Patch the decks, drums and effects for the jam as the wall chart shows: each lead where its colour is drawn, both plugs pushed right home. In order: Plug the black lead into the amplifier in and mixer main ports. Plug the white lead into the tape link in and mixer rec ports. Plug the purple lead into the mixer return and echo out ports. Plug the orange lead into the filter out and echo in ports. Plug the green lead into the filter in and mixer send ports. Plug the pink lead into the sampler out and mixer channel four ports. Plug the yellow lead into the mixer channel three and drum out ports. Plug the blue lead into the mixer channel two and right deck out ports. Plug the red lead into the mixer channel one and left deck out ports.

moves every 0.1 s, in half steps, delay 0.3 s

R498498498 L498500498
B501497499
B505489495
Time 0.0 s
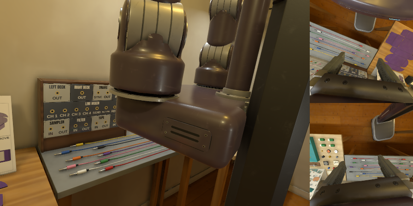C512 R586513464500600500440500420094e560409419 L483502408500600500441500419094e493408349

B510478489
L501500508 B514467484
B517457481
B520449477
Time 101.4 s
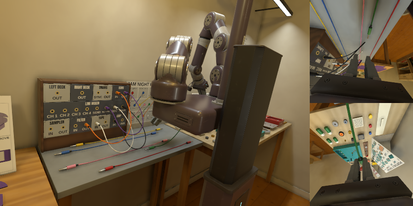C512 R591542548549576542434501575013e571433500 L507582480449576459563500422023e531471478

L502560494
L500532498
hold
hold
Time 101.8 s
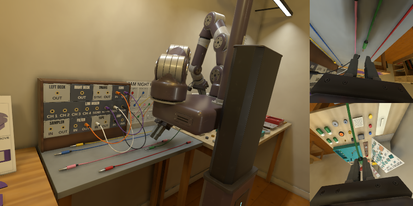C512 R591542548549576542434501575013e571433500 L508601477451576457566500425023e532488482

hold
hold
hold
R498498496 L498500496
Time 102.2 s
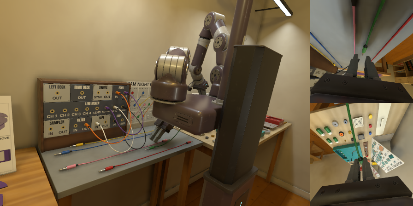C512 R591542548549576542434501575013e571433500 L508603478451577458565500424023e533492483

hold
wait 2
L501510492
L501524486500498500500
L501530486
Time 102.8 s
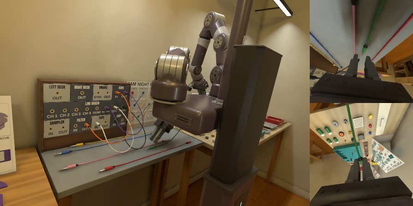C512 R590542548549576542434501575013e571433500 L508603477451577458565500424023e532492483

L501530492
L500526496
L500520498
L500510498
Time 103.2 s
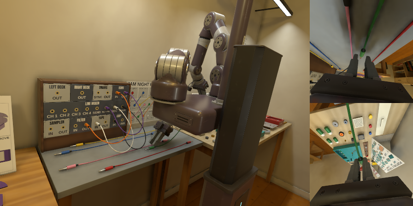C512 R590542548549576542434501575013e571433500 L508609475452576457566500425023e533496483

hold
hold
L500498498500500500478
hold
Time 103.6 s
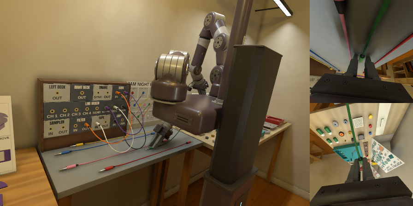C512 R590542548549576542434501575013e571433500 L508612475452576457566500425023e533500483

hold
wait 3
L504468498
L506434502500502500500
L499410510500510500500
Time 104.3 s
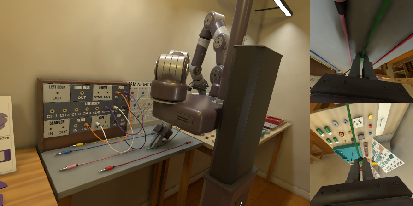C512 R590542548549576542434501575013e571433500 L508612475452576457566500425013e533500483

L490398519500518502500
L480396528500526502500
L471398534498530502500
L467396535498530502500
